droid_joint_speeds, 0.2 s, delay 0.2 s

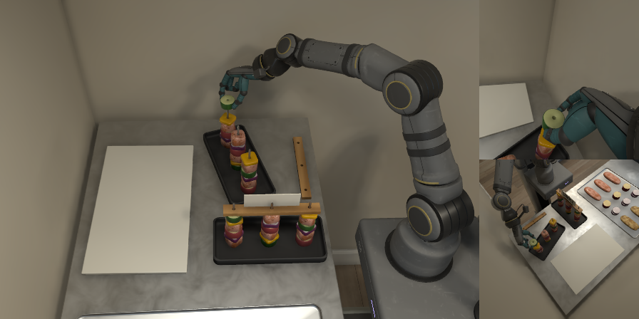R joints 64 29 14 84 37 36 -19, 479 -373 166, 37 34 -86, 67 -74 0, 20, tips 13 16 104, 12 60 105, 6 38 53. Torso joints 532. Base. Camera 492 614 1055, -3 -66 -75, -100 3 1

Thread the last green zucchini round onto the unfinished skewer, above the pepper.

[0.00, 0.00, 0.00, 0.00, 0.00, 0.00, 0.00, 0.94, 0.000, 0.000, 0.000, 0.000, 0.000, 0.000, 0.000, 0.000, 0.000, 0.000, 0.000, 0.000, 0.00]
